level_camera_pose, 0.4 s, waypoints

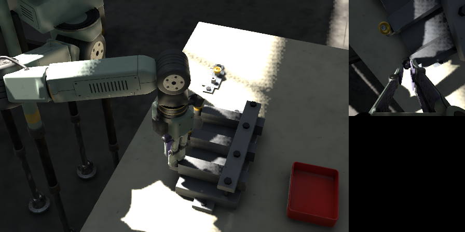R -5 806 699, 0 100 0, 65 0 -76, 16. Base. Camera 895, 0 70 72, 100 0 0
R499701425500600500565500424016 B500500500

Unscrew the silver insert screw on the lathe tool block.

R498701426500600500474500403016 B499500500
